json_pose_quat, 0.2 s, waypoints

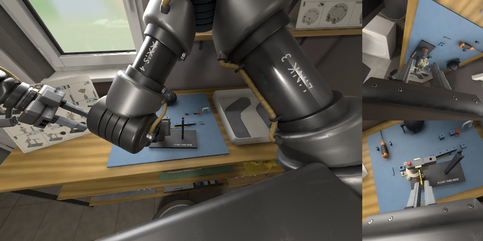R 428 -14 1005, 55 -16 -82, -28 -96 0, 10. L 461 213 1096, 1 -56 -83, 100 0 1, 46. Base. Head -16 50. Camera 125 -21 1399, 62 -18 -76, -28 -96 0
{"right": {"position": [0.428, -0.014, 1.005], "rotation": [0.041, 0.945, -0.135, 0.296], "gripper": 0.010}, "left": {"position": [0.461, 0.213, 1.096], "rotation": [0.210, 0.676, 0.676, -0.206], "gripper": 0.046}, "base": [0.000, 0.000, 0.000], "head": [-0.280, 0.865]}

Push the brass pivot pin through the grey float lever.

{"right": {"position": [0.430, -0.014, 1.004], "gripper": 0.007}}
